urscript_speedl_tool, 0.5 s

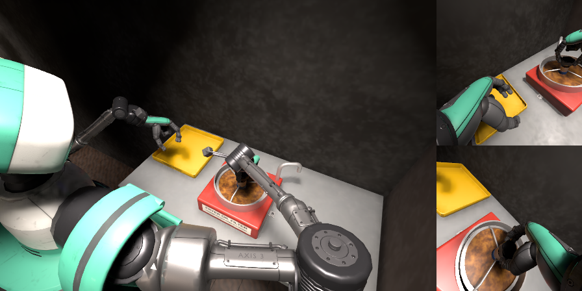R 67 641 523, 1 100 -1, 32 1 95, 37, tips 16 21 124, 25 72 125, 6 75 126, -10 41 58, -22 41 52. L -199 598 647, 29 91 -29, -70 -1 -72, 52, tips 15 -13 124, 24 -80 125, 6 -80 125, -10 -40 66, -22 -39 60. Base. Camera 804, -2 69 72, 100 2 0

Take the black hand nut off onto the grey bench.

speedl(in_tool([-0.002, -0.003, 0.000, 0.01, 0.00, -1.42]), a=5) # right
rq_move(196) # right
set_thumb([-0.003, -0.008, 0.006]) # right
set_index([0.001, 0.006, 0.002]) # right
set_middle([0.000, 0.004, 0.003]) # right
set_ring([-0.002, 0.005, -0.004]) # right
set_little([0.000, 0.000, 0.000]) # right
speedl(in_tool([0.000, 0.000, 0.000, 0.00, 0.00, 0.00]), a=5) # left
rq_move(117) # left
set_thumb([0.000, 0.000, 0.000]) # left
set_index([0.000, 0.000, 0.000]) # left
set_middle([0.000, 0.000, 0.000]) # left
set_ring([0.000, 0.000, 0.000]) # left
set_little([0.000, 0.000, 0.000]) # left
set_base([0.000, 0.000, 0.000])
